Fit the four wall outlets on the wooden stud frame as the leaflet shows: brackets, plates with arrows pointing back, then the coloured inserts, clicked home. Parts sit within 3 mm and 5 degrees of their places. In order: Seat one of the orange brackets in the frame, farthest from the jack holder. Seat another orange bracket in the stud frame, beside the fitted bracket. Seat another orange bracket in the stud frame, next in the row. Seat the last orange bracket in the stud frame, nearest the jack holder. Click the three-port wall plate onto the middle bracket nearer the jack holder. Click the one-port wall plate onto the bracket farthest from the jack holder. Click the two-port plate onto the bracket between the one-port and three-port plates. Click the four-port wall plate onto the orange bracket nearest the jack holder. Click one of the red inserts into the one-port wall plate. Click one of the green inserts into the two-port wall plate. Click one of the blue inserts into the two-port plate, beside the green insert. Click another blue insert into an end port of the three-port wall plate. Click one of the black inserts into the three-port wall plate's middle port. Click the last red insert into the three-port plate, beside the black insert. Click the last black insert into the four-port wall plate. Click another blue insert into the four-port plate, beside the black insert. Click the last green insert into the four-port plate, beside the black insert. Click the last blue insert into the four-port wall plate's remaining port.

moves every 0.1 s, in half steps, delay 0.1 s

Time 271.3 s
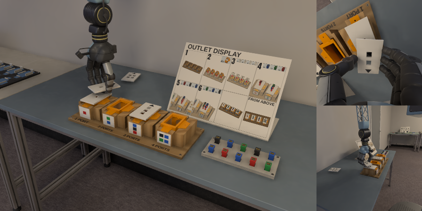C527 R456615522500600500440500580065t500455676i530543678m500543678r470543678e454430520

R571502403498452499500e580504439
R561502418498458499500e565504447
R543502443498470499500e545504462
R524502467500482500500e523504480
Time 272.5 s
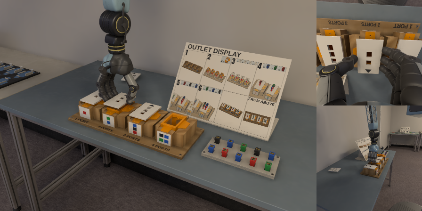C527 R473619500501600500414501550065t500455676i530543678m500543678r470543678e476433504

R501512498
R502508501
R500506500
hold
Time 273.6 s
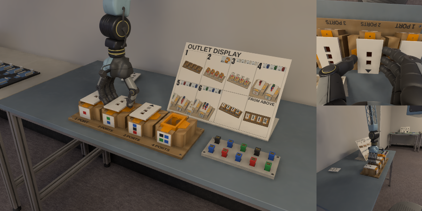C527 R473621500501600500414501550066t500454676i530544678m500543678r470543678e477437505

Rt500499500i500501500m500501500r500501500
Ri500501500m500501500r500502500
Rt500495500i500505500m500505500r500505500
Rt500493500i500507500m500507500r500507500
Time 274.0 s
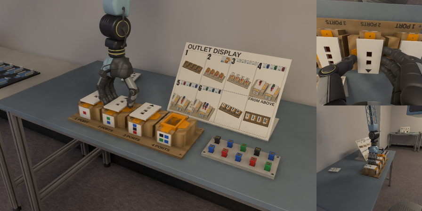C527 R473621500501600500414501550069t500452676i530545678m500545678r470545678e477437505

Rt500494500
Rt500497500
hold
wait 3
R500484500
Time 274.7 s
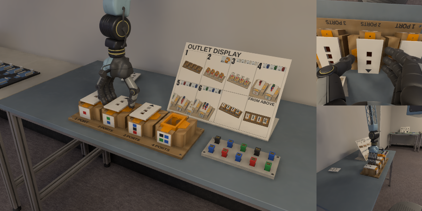C527 R473621500501600500414501550081t500447676i530551678m500551678r470551678e477437505

R504468497
R522470486497500496500
R542484471495500491500
R554492470494500488500
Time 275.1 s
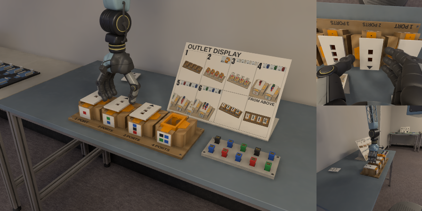C527 R474616498502600499414502550081t500447676i530551678m500551678r470551678e476432504

R551496471492500489500
R531508482495500493500
R510522494
R501524498
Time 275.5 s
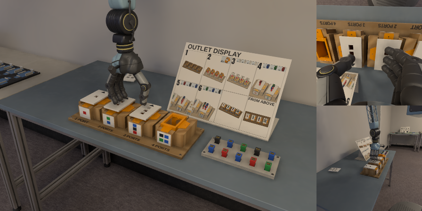C527 R484616493508600495414510550081t500447676i530551678m500551678r470551678e474432506

R500522500
hold
hold
Ri500502501m500502501
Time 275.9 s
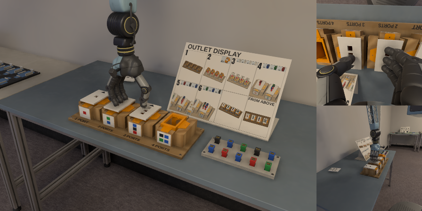C527 R484618493507600496414508550080t500447676i530551677m500550677r470551677e477434504

hold
Rt500499500i500503501m500503501r500503501
R500512500t500497500i500505501m500505501r500504501
R499502502i500505502r500505502
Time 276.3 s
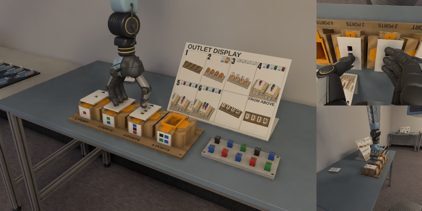C527 R484618493506600497414507550081t500447676i530551677m500551677r470551677e478434503

R498490513t500498500m500505501
R495478529498498495500i500504501m500504501
R492474554499496497500i500500499m500499500r500500499
R494478577498496499500i500498499r500498499
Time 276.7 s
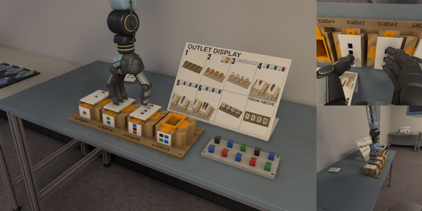C527 R484616495508600496414509550088t500445676i530556679m500556679r470556679e473432506

R494494601499494502500
R491506616501492503500
R492512620501492503500
R491516622501494503500
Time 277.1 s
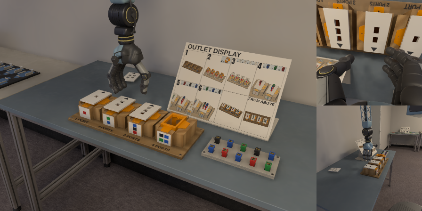C527 R483614516507600496411508546086t500444676i530554678m500554678r470554678e463430514

R491518622501494503500
R491518622504492502500e460534537
R492518620504492502500
R491518620503492504500
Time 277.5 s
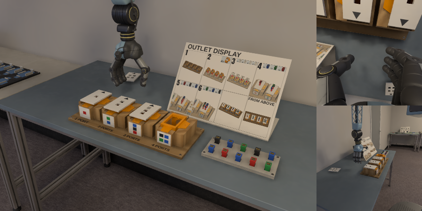C527 R481617542505600497409506541086t500444676i530554678m500554678r470554678e454437523

R492518620503492504500
R492518620504494502500
R491518622504494502500
R491518622502492501500
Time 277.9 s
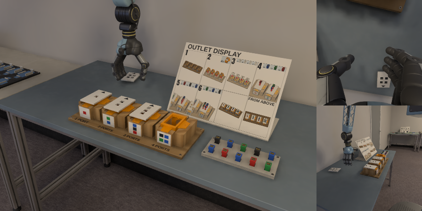C527 R479621568503600498407504536086t500444676i530554678m500554678r470554678e448448529

R493520621501492503500
R492518618503494504500
R493516607504494502500e480582515
R493514594504494502500
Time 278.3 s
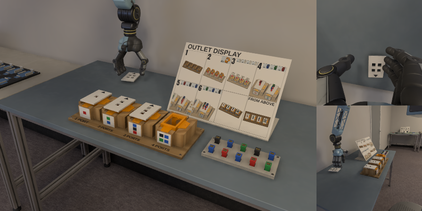C527 R477625595501600498405501531086t500444676i530554678m500554678r470554678e443464533

R494512568504496502500
R499508544
R499504520503498499500
hold
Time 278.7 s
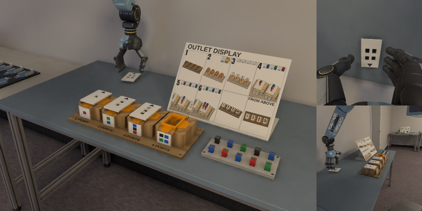C527 R475628610500600499404500529086t500444676i530554678m500554678r470554678e440479535

hold
hold
R500510500
R498522499500502500500
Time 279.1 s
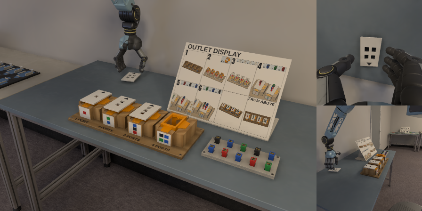C527 R475628611500600500404500528086t500444676i530554678m500554678r470554678e440479535

R496538498
R497542501502502501500
R497534501
R500520500
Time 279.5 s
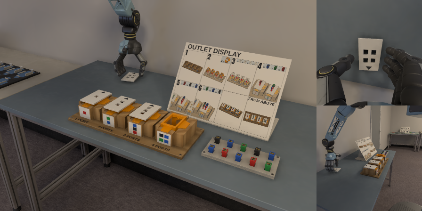C527 R475635611500600500404500529086t500444676i530554678m500554678r470554678e440487534

hold
hold
R500500500
hold
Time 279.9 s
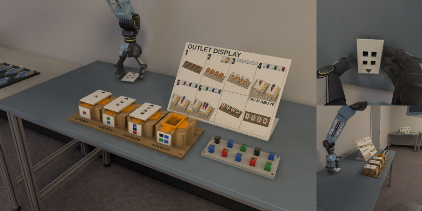C527 R475637611500600500404500529086t500444676i530554678m500554678r470554678e440489534

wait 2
Rt500504500i500497500m500497500r500497500
Rt500505500i500495500m500495500r500495500
Rt500505500i500495500r500495500
Rt500505500i500495500m500495500r500495500
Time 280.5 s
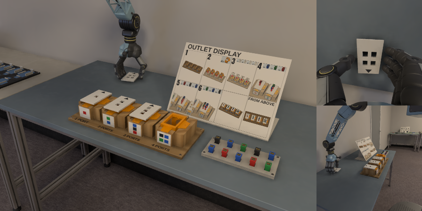C527 R475638611500600500404500529082t500447676i530552678m500552678r470552678e440490534

Rt500505500i500495500m500495500r500495500
Rt500505500i500495500m500495500r500495500
Rt500505500i500495500m500495500r500495500
Rt500505500i500495500m500495500r500495500
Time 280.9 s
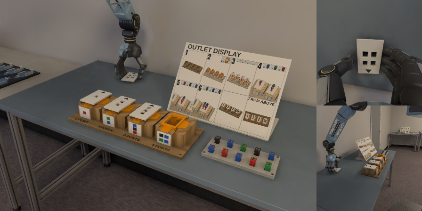C527 R475638611500600500404500529071t500452676i530546678m500546678r470546678e440490534

Rt500499500i500495500m500495500r500495500
Rt500503500i500499500m500499500r500499500
Rt500509499i500497499m500497499r500497499
Rt500515498i500495499m500495499r500495499
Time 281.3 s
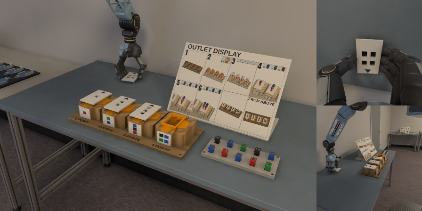C527 R475637611500600500404500529067t500453676i530543678m500543679r470543678e440489534

R501496498t500516497i500494499m500494499r500494499
R501492498i500492499m500492499r500492499
R505486489
R509480471500502500500
